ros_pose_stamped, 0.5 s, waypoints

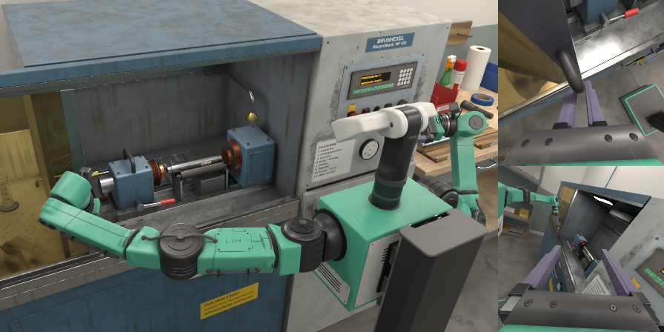R 308 -256 406, 45 89 -7, 83 -40 39, 80. L 497 555 186, 47 -18 -86, -37 -93 0, 15. Camera -503 675 979, 73 -43 -53, -48 -88 5
right_pose: {position: {x: 0.3078, y: -0.2560, z: 0.4056}, orientation: {x: -0.536, y: -0.498, z: -0.641, w: 0.233}}
right_gripper: {position: 0.0800}
left_pose: {position: {x: 0.4968, y: 0.5551, z: 0.1860}, orientation: {x: 0.948, y: -0.182, z: 0.256, w: 0.047}}
left_gripper: {position: 0.0147}

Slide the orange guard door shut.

right_pose: {position: {x: 0.3075, y: -0.2553, z: 0.4058}, orientation: {x: -0.535, y: -0.498, z: -0.641, w: 0.233}}
left_pose: {position: {x: 0.4978, y: 0.4771, z: 0.1858}, orientation: {x: 0.948, y: -0.185, z: 0.256, w: 0.049}}
left_gripper: {position: 0.0003}
